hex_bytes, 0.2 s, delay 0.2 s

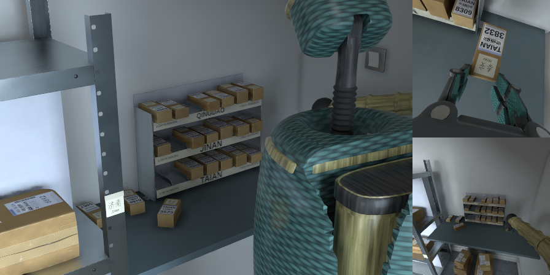R 342 805 1936, -25 88 40, 84 -1 54, 53. Base. Camera 910, 0 35 94, 100 1 0

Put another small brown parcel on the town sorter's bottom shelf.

7A35BC7D48027FE7F99D1800800800
